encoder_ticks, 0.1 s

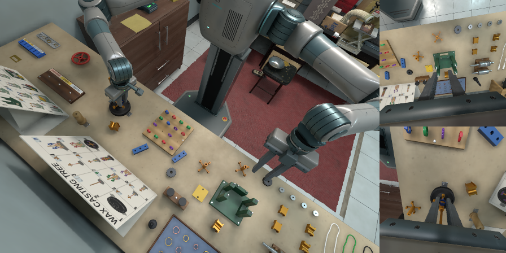R joints 79 32 -87 99 -105 101 -23, 624 -197 934, 0 -23 -97, 100 0 0, 21. L joints 98 71 -84 108 -93 89 -142, 604 455 1119, 26 0 -97, 0 100 0, 35. Torso joints 759. Base. Camera 906 287 1696, -44 -18 -88, -58 81 12
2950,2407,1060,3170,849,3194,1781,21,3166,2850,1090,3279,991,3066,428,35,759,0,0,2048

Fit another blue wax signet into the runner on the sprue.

2948,2406,1060,3163,852,3194,1776,0,3166,2850,1090,3280,990,3066,429,35,759,0,0,2048
